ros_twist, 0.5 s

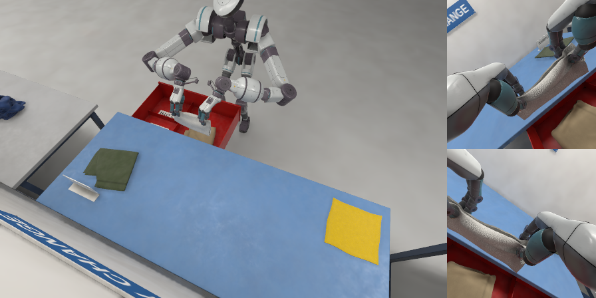R 795 -111 974, 27 0 -96, 96 1 27, 4, tips 24 51 150, 31 75 154, 6 75 154. L 797 75 972, 25 -7 -97, -93 26 -26, 6, tips 23 -50 151, 29 -75 155, 5 -77 154. Base. Camera 1578 512 2011, -50 -20 -84, -35 94 -2

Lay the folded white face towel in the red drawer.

right_twist: {linear: {x: 0.000, y: 0.000, z: 0.000}, angular: {x: 0.00, y: 0.00, z: 0.00}}
right_gripper: {position: 0.000}
right_thumb: {thumb_x: 0.000, thumb_y: 0.000, thumb_z: 0.000}
right_index: {index_x: 0.000, index_y: 0.000, index_z: 0.000}
right_middle: {middle_x: 0.000, middle_y: 0.000, middle_z: 0.000}
left_twist: {linear: {x: 0.000, y: 0.000, z: 0.000}, angular: {x: 0.00, y: 0.00, z: 0.00}}
left_gripper: {position: 0.000}
left_thumb: {thumb_x: 0.000, thumb_y: 0.000, thumb_z: 0.000}
left_index: {index_x: 0.000, index_y: 0.000, index_z: 0.000}
left_middle: {middle_x: 0.000, middle_y: 0.000, middle_z: 0.000}
cmd_vel: {linear: {x: -0.030, y: -0.176}, angular: {z: 0.004}}
